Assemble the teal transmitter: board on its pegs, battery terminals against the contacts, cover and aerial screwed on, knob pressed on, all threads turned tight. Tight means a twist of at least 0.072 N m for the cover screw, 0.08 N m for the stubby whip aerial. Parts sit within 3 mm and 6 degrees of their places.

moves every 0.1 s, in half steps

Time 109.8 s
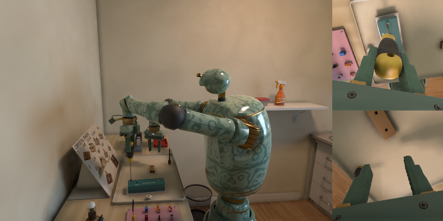C511 R485625550500600500403500524048e507565618 L461595483500600500529500596031e510540430

L501498506502394501500
L501498506502394501500
L499498504500394500500
L498498503500400500500
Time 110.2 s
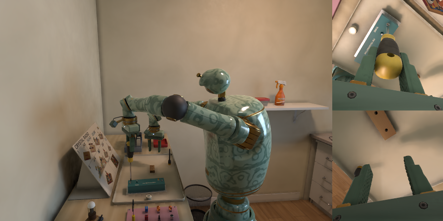C511 R485625550500600500403500524048e507565618 L460595484500600500442500582031e511533433

L499498502499438502500
L502498501500478500500
L503498500
hold
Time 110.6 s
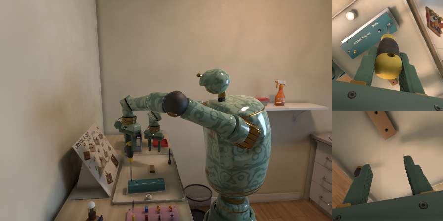C511 R485625550500600500403500524048e507565618 L460595484500600500422500562031e512531435

L500498500
L499500502
L499504502
L500510500499500502500
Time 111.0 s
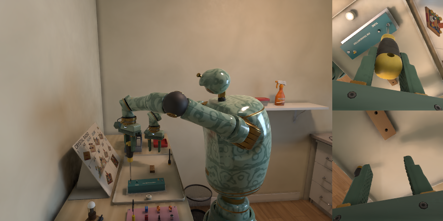C511 R485625550500600500403500524048e507565618 L460596484500600500422500563031e512531435

L501514498499508502500
L504508498500550500500
L504506498501594498500
L504506495501614498500
